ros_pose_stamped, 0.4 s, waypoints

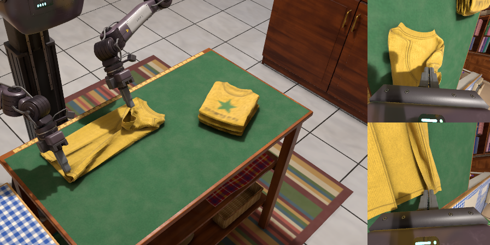R 470 -220 41, 59 0 -80, 80 0 59, 2. L 396 99 77, 60 0 -80, 80 1 60, 2. Base. Camera 1338 -623 1121, -49 53 -69, 69 72 6
right_pose: {position: {x: 0.4700, y: -0.2205, z: 0.0414}, orientation: {x: 0.670, y: 0.673, z: 0.222, w: 0.220}}
right_gripper: {position: 0.0022}
left_pose: {position: {x: 0.3961, y: 0.0985, z: 0.0771}, orientation: {x: 0.669, y: 0.673, z: 0.223, w: 0.224}}
left_gripper: {position: 0.0016}
base: {forward: 0.0000, left: 0.0000, turn_left: 0.000}

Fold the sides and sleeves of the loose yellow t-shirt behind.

right_pose: {position: {x: 0.4650, y: -0.2207, z: 0.0348}, orientation: {x: 0.663, y: 0.666, z: 0.242, w: 0.242}}
right_gripper: {position: 0.0000}
left_pose: {position: {x: 0.3813, y: 0.0984, z: 0.0497}, orientation: {x: 0.665, y: 0.664, z: 0.243, w: 0.241}}
left_gripper: {position: 0.0031}
base: {forward: 0.0000, left: 0.0000, turn_left: 0.001}
